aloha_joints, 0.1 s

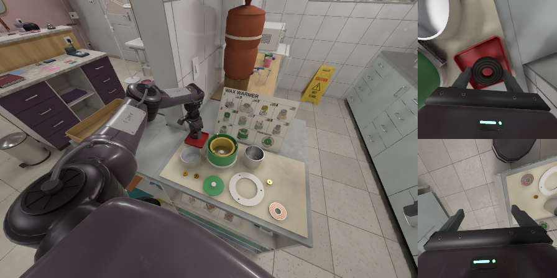R joints 148 54 -141 103 -84 29 126, 458 -352 336, 0 0 -100, 0 100 0, 110. L joints 85 40 -117 43 -65 19 80, 582 450 63, 0 0 -100, 30 95 0, 71. Torso joints 840. Base. Head 34 48. Camera 123 44 689, 55 37 -75, 55 -83 0
[1.484, 0.707, -2.043, 0.758, -1.134, 0.327, 1.404, 0.65, 2.577, 0.950, -2.457, 1.793, -1.467, 0.500, 2.191, 1.00, 0.840, 0.000, 0.000, 0.000, 0.586, 0.837]

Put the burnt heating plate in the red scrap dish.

[1.478, 0.699, -2.057, 0.755, -1.117, 0.336, 1.416, 0.59, 2.573, 0.952, -2.458, 1.795, -1.463, 0.497, 2.193, 1.00, 0.842, 0.000, 0.000, 0.000, 0.585, 0.837]
